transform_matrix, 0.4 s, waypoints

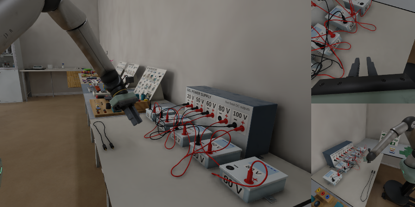R 574 112 117, 26 -60 -76, -92 -40 0, 19. Base. Camera 236 -508 375, 55 80 -25, 83 -56 3
matrix: 0.305 -0.915 0.263 0.574 -0.695 -0.403 -0.595 0.112 0.651 -0.001 -0.759 0.117; gripper: 0.019
base: 0.000 0.000 0.000

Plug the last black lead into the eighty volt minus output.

matrix: -0.013 -1.000 -0.010 0.456 -0.719 0.017 -0.695 0.202 0.695 -0.002 -0.719 0.048
